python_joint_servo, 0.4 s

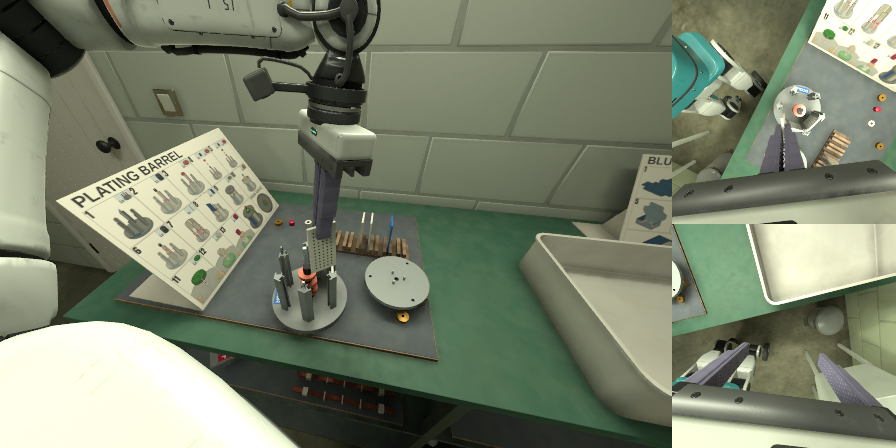R joints -12 130 27 103 -49 91 -153, 383 -348 289, 0 0 -100, 0 -100 0, 128. L joints 142 41 -121 107 -50 94 22, 371 217 257, -11 7 -99, 53 85 0, 3. Torso joints 367. Head 32 38. Camera 143 46 489, 67 42 -62, 53 -85 0
right.servo_j([-0.204, 2.276, 0.468, 1.795, -0.857, 1.581, -2.670])
right.gripper.move(0.128)
left.servo_j([2.471, 0.717, -2.110, 1.863, -0.878, 1.642, 0.385])
left.gripper.move(0.003)
torso.move(0.367)
head.move(0.562, 0.663)

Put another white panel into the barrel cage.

left.servo_j([2.473, 0.753, -2.140, 1.932, -0.880, 1.602, 0.519])
left.gripper.move(0.000)
